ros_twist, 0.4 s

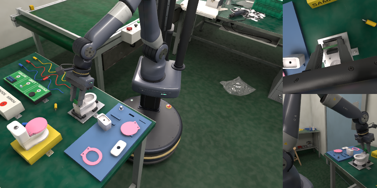R 484 -274 901, 35 -15 -92, -41 -91 0, 33. Base. Camera 1012 57 1513, -71 -8 -69, -17 98 6

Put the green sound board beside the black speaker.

twist: {linear: {x: -0.002, y: 0.001, z: -0.008}, angular: {x: 0.00, y: 0.00, z: 0.00}}
gripper: {position: 0.028}
cmd_vel: {linear: {x: 0.000, y: 0.000}, angular: {z: 0.000}}
